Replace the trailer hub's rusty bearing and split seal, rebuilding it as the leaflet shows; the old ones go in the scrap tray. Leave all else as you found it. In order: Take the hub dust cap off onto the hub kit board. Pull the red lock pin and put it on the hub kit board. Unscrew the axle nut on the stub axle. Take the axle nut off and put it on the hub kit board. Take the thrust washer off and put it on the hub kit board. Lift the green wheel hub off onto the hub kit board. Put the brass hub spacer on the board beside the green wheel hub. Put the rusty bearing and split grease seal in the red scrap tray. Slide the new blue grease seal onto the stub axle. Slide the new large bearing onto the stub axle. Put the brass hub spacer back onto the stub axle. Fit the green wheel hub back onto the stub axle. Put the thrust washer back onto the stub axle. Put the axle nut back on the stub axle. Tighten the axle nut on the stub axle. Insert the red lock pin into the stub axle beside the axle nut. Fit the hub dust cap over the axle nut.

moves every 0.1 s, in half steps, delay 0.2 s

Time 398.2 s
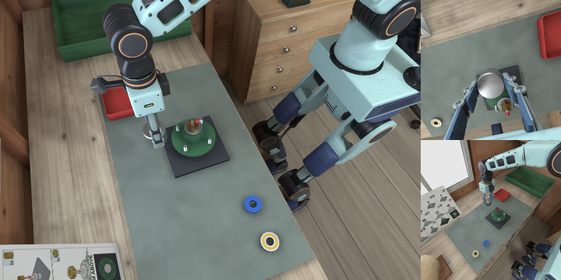C559 R467644343501600500466500594055e540544375

R489584496
R497572500
R500560500
R500548500
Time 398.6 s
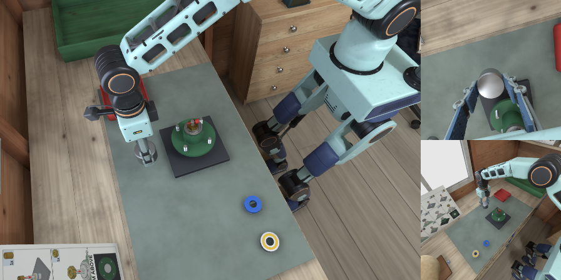C559 R462661340501600500466500594055e534555372

R500536500
R500530500
R500528500
R500518500
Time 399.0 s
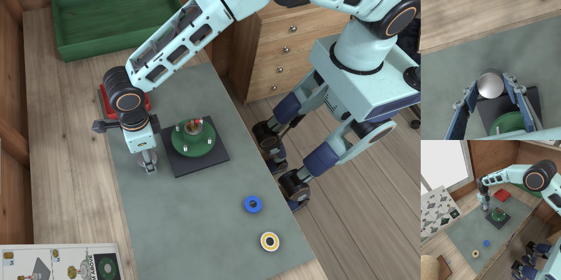C559 R462671340500600500466500594055e533558371

hold
hold
R501500502500500500519
hold
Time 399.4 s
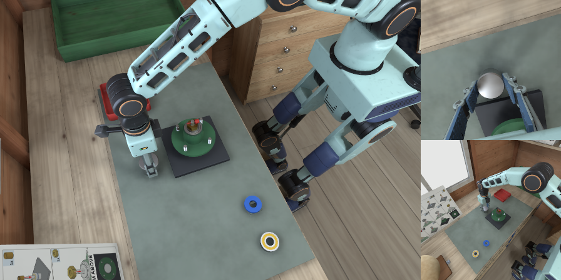C559 R462674340500600500466500594055e532560371

hold
hold
R499496498
R500474500
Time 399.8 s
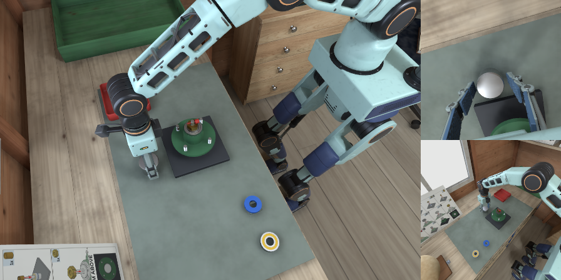C559 R462675340500600500466500594074e532560371

R500448500
R500422500
R504410502500500500460
R516404508500500500460
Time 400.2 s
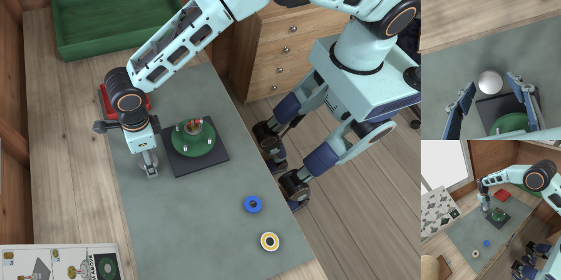C559 R462667340500600500466500594074e534555372

R532412518502500499460
R550430529502500499460
R566450537502500499472
R580464545
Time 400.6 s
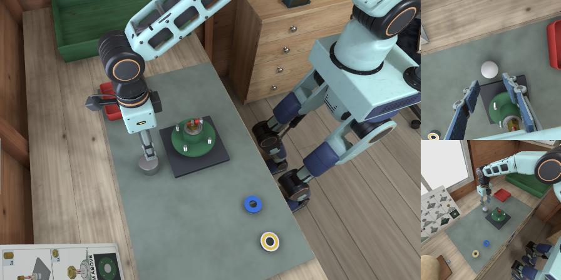C559 R467647343499600500466500594041e543540376

R585474548
R580478545
R570482539
R557494532500500497500
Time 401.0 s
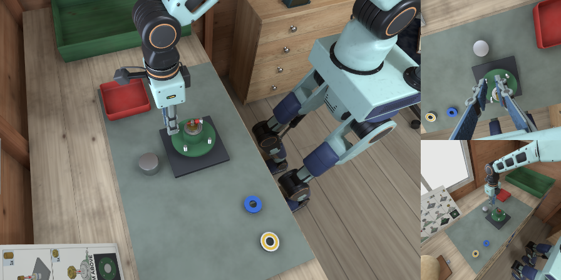C559 R484640352499600500465500594020e557524383

R545508526
R527522515
R511528504
R503520500
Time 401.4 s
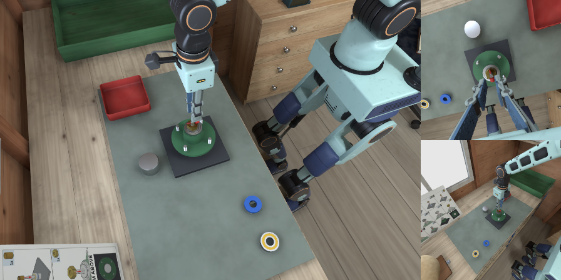C559 R495639358499600500465500594020e563520386

R500506500
hold
hold
R500502500
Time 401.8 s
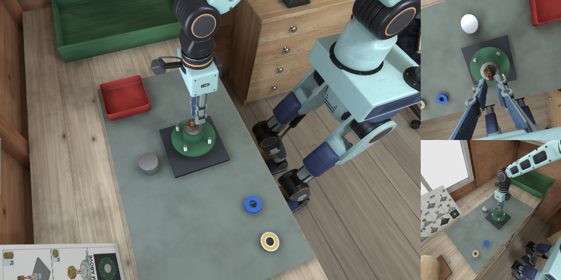C559 R497643359500600500465500594020e562520386

R501504502
R501508502
R500512500
R500512500
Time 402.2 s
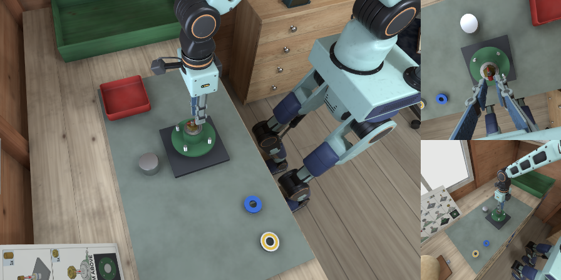C559 R497643359500600500465500594020e562521386

R500510500
R500510500
R500512500
R500510500
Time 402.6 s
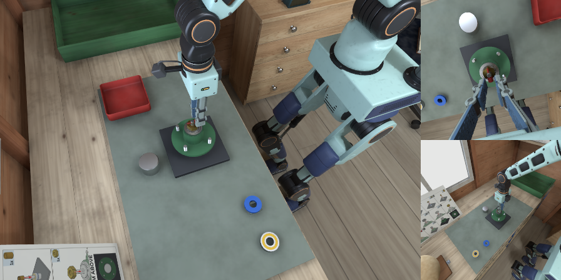C559 R497646359500600500465500594020e561521385

R500508500
R500506500
R500504500
R500504500
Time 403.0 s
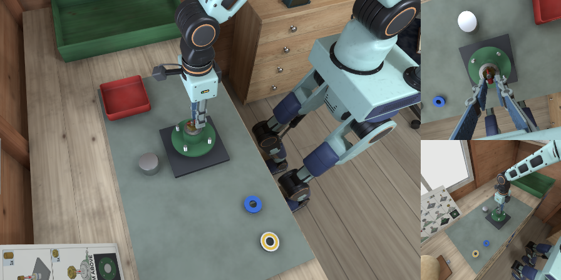C559 R497648359500600500465500594020e560522385

R500506500
R500500500
hold
hold
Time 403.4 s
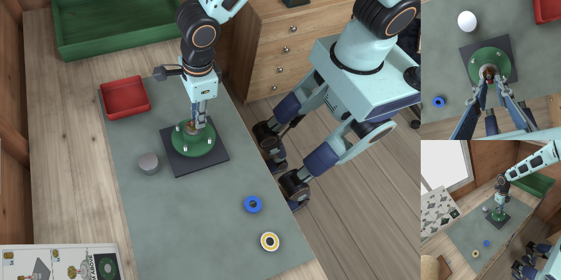C559 R497648359500600500465500594020e560522385

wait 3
R500498500
R500498500500500500490
R500498500500500500487
hold
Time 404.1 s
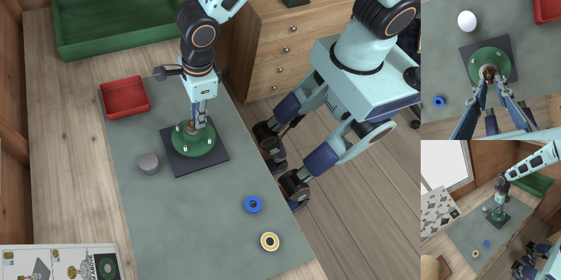C559 R497648359500600500465500594019e560522385

hold
hold
R500500500500500500496
R501500502500500500504
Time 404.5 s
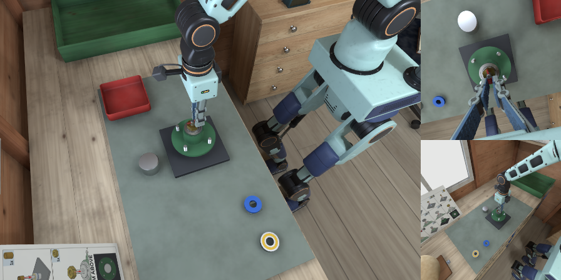C559 R497648359500600500465500594011e560522385

R511500504
R520500507
R524500509
R524498509
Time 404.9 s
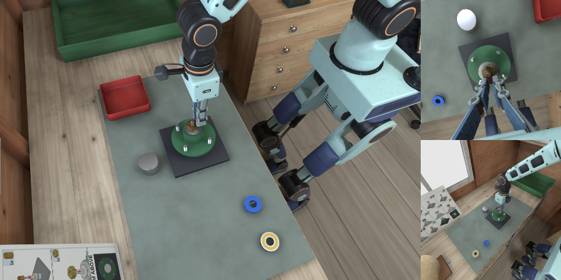C559 R498648360500600500465500594011e561522385

R524500509
R523500513
R514500522
R503500533
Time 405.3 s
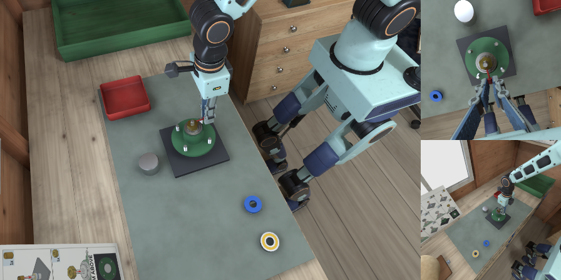C559 R504648362500600500465500594011e565519387

R488500550
R477500568
R469502582
R467508586
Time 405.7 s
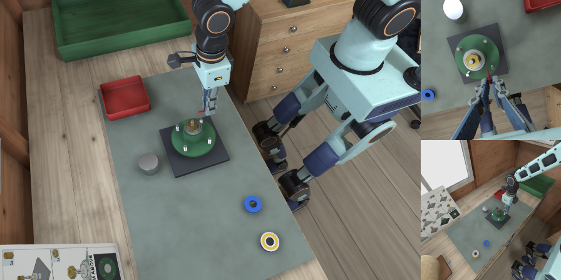C559 R502648373500600500465500594011e565518391

R471526578
R474546565
R483568543
R490578520
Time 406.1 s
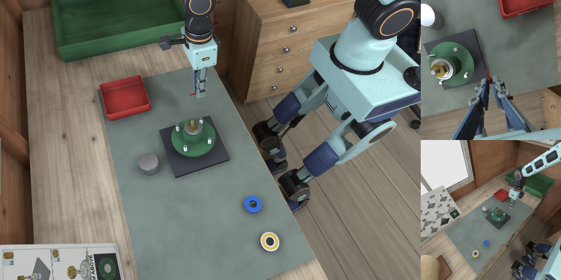C559 R496653390501600500465501594011e558521397

R498576507
R500566500
R500550500
R500540500
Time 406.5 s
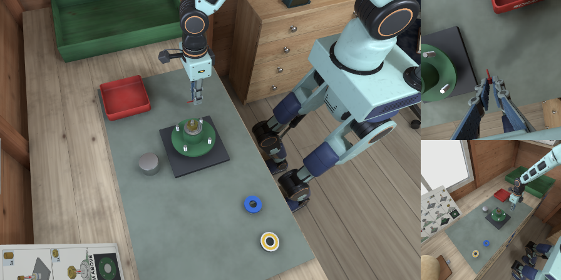C559 R495669393501600500465500594011e548529397

R500534500
R502528499
R500516500
R500506500
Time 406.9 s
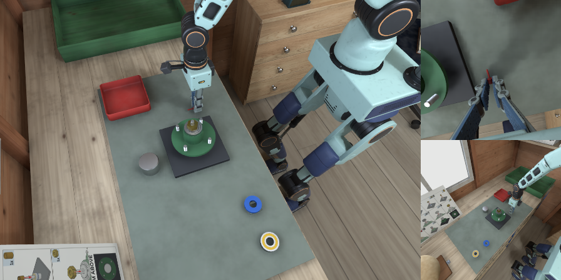C559 R495677392500600500465500594011e543534397

hold
hold
R500500500
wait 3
R500500500500500500511
hold
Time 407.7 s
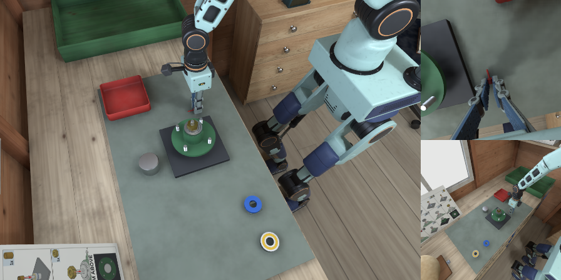C559 R495678392500600500465500594011e543534397

hold
hold
R500490500
R500466500500504500500
